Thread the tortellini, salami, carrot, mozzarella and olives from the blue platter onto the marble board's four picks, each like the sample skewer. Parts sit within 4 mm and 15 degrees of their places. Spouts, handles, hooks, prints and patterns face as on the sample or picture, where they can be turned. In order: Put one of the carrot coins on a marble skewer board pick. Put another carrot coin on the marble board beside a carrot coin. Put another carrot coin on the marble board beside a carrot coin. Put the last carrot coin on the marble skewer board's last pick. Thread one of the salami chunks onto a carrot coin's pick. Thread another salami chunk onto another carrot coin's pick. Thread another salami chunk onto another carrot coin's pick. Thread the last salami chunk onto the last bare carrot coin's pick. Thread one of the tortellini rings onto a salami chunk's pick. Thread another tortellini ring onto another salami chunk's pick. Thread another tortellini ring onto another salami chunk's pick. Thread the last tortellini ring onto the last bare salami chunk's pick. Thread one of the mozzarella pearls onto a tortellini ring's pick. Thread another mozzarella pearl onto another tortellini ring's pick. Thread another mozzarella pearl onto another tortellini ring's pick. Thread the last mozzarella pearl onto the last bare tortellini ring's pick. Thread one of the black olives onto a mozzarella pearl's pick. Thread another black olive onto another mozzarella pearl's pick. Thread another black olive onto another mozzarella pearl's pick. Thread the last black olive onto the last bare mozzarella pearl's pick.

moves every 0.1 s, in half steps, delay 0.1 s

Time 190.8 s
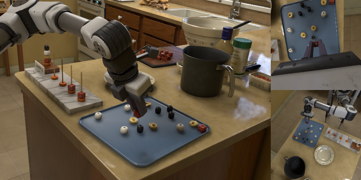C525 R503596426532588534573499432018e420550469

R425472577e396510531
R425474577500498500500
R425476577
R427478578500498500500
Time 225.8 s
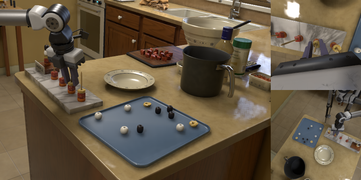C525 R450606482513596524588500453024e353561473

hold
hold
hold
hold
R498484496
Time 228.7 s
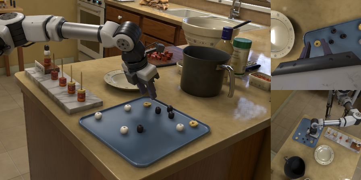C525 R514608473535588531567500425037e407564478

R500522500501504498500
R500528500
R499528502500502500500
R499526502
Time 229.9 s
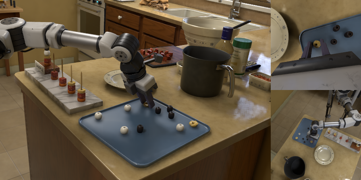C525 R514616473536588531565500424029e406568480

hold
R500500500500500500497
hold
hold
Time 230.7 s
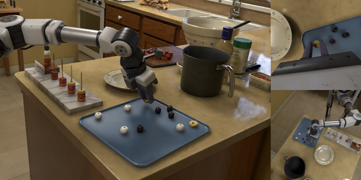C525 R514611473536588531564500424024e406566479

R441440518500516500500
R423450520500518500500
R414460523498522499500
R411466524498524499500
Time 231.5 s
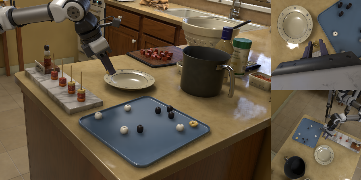C525 R480593482544588518538500408024e370567480

R405478525500518500500
R405480525500514500500
R405482525
R406482527
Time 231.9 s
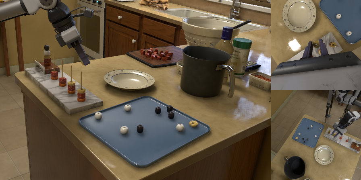C525 R459588487546588512527500404024e351572475

R409486527
R415488524
R435494516
R458498512
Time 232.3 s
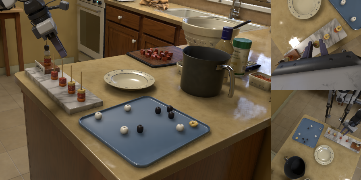C525 R440585493546588512527500404024e337576467

R479502505
hold
R500500500
hold
R502500501
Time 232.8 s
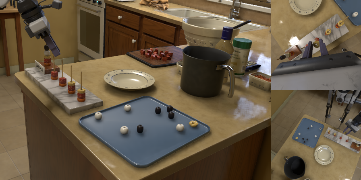C525 R436585494545588512527500404024e333578465

R509502504
R517502507
R522506508
R520508506
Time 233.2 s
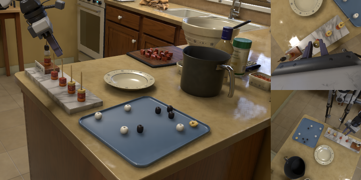C525 R439585495545588512527500404024e335577466

R512508504
R506508502
R502514501
R500522500
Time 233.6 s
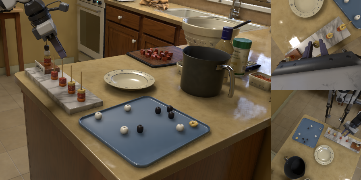C525 R441587495545588512527500404024e337578467

R500532500
R500544500
R500552500
R499554502e494536498
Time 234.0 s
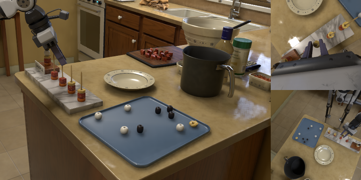C525 R441595495546588512527500404024e335581467

R499552502
R499550502
R499536502
R500522500500500500513
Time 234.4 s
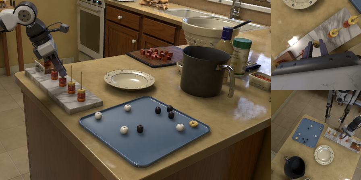C525 R441605496546588512527500404024e334588466

R502508501
hold
R501502503
R500500500
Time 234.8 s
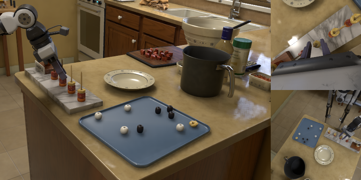C525 R441606496546588512527500404037e334590466

hold
hold
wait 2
R500480500
R503456499
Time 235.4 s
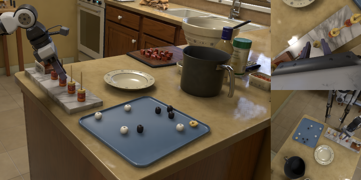C525 R441606496546588512527500404037e334590466

R513432495
R527418489
R549430478
R572456467
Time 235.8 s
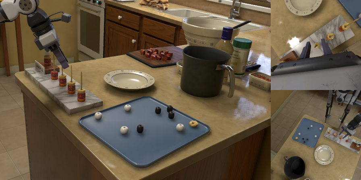C525 R444593494546588512527500404037e338581468

R589486459
R594508455500498500500
R595520454500494500500
R596524457500488500500
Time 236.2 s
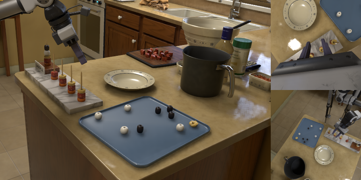C525 R461588486545588512527500404037e351572475

R596526457500482500500
R594524455500478500500e595472517
R593524457500474500500
R593524457500472500500
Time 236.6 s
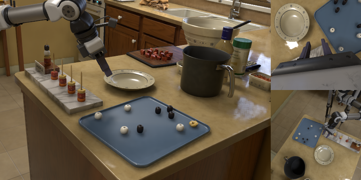C525 R482593477543589518539500408037e370565479

R593524457501470498500
R593524457501470498500
R593524457500468500500
R593524457500468500500
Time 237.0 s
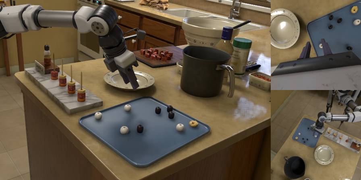C525 R502599467538588527558500419037e394559479

R593522457500470500500
R590522458500470500500
R591522456501470498500
R593522457503472499500
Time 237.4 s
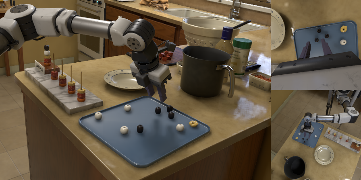C525 R522604458530589535575500434037e421556472

R592520459502476501500
R586516460500480500500
R566512468500486500500
R542508481500492500500
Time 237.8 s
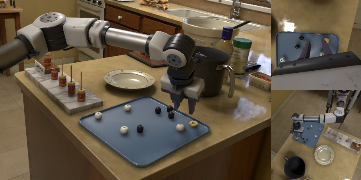C525 R542607449523588540586500450037e444559458

R520502492
R506500499
hold
hold
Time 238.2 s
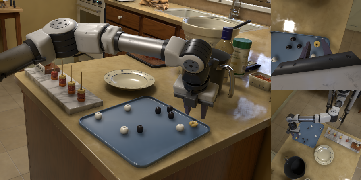C525 R548608446522588541588501453037e450560453

R500510500501506498500
R498520499501510498500
R498528499500510500500
R498530499
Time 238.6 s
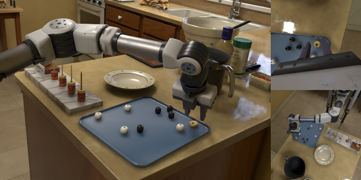C525 R548610446524588541586500449037e449561454

R500524500
R500516500498502499497
R500508500
R500504500500500500500
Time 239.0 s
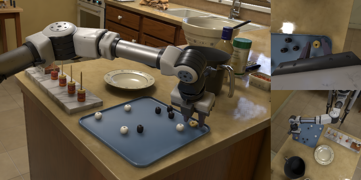C525 R548616446525588540585500447037e449563455

R501502498500500500497
hold
R500500500500500500497
hold
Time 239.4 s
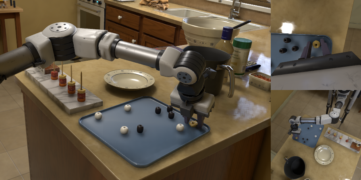C525 R548616446525588540585500447031e449564456

R500500500500500500497
hold
R500500500500500500497
hold
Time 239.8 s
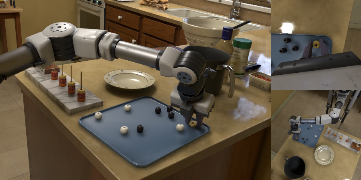C525 R548616446525588540585500447025e449564456

hold
R500480500
R496458502500502500500
R476444513500512500497
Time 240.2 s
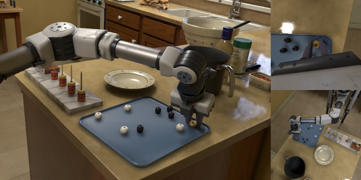C525 R548615446525588540585500447024e449563455

R453444526500522500500
R432452538500532500500
R419462544500540500500e392490569
R412468546500546500500e380502568
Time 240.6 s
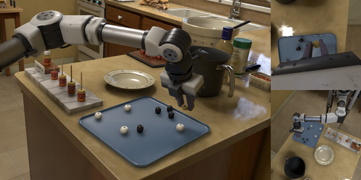C525 R539603451531588536576500435024e437557463

R409472547499550502500e376510560
R408476548499554502500
R408480548500556500500
R408482548500556500500
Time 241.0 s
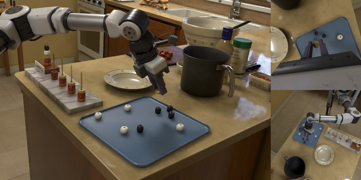C525 R522598459540588525552500414024e410559476

R408482548499556502500
R408484548499556502500
R405486549498556499500
R405486549498554499500
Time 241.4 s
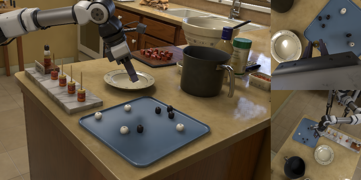C525 R499593471547588504507501400024e386567481

R404486551499552502500e440548500
R404488551499548502500
R404488551499544502500
R404488551499536502500
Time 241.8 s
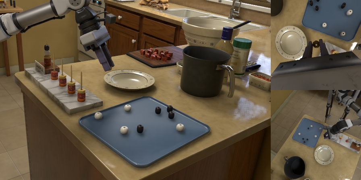C525 R479590482545588486469500405023e371578481

R403488552499526502500
R403490552500514500500
R403488552
R403490552501502503500e441478476
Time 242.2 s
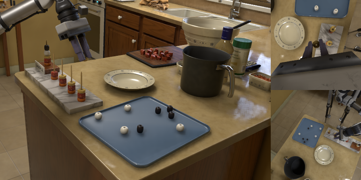C525 R458587493542588477451500413023e360581479

R405492553e437470471
R406492552e441464469
R411494548e450470470
R431498537e466478479
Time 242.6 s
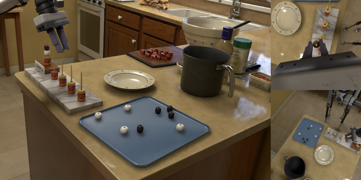C525 R437585504541588477450500413023e347576473

R456500525e477478484
R479502512e486480488
hold
hold
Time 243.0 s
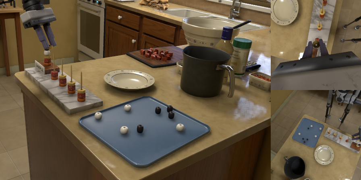C525 R426585510541588477450500413023e341572469

hold
R509500494
R518502491
R522506489500502500500
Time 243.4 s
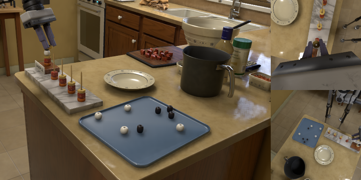C525 R427585509540588477450500413023e341571469

R518508491500504500500
R512508494
R505510496
R501514498
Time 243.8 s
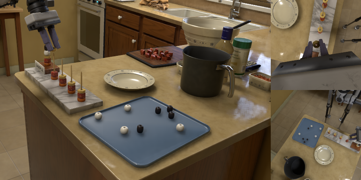C525 R431586507540588476448500414023e343572470

R500520500
R500532500
R500544500
R500552500
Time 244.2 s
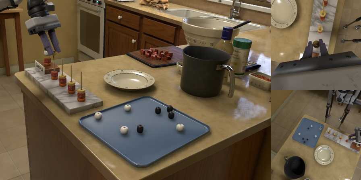C525 R431591507540588476449500414023e342575470

R500552500
R500552500
R500550500
R500538500
